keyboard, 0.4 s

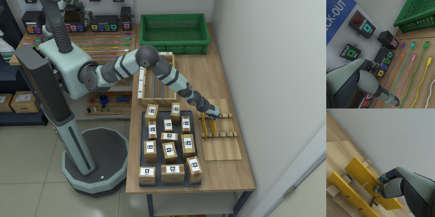R 248 1011 786, 8 100 0, 100 -8 3, 0, tips 13 35 104, 21 44 106, 6 45 105, -8 34 51. L -485 898 1504, 1 100 1, -31 1 -95, 81, tips 13 10 103, 18 -89 104, 3 -89 105, -11 -90 102. Base. Camera 1098, 0 77 64, 100 0 0

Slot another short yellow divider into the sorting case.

R> r28 ring 0 1 -3
